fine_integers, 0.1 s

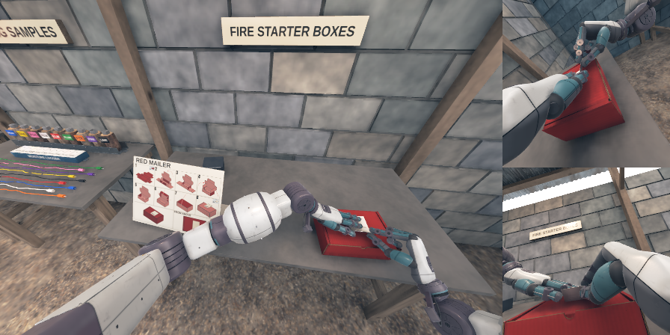R 568 -403 902, 72 63 -29, 59 -33 74, 0, tips 19 41 154, 26 61 154, 9 56 79. L 604 -259 823, 3 -14 -99, -18 97 -14, 40, tips 72 -128 92, 38 -182 114, 7 -196 118. Base. Camera 199 8 1457, 78 7 -62, 10 -100 0
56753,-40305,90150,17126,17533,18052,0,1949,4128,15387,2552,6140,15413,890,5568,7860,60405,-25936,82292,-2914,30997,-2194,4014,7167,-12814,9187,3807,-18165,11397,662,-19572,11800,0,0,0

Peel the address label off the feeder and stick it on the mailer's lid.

56752,-40345,90451,17124,17534,18070,23,2207,4385,15287,2499,6544,15478,887,5571,7903,60427,-25315,80927,-3031,31196,-848,2463,7275,-12798,9189,3706,-16511,13098,463,-17815,13760,-6,7,3
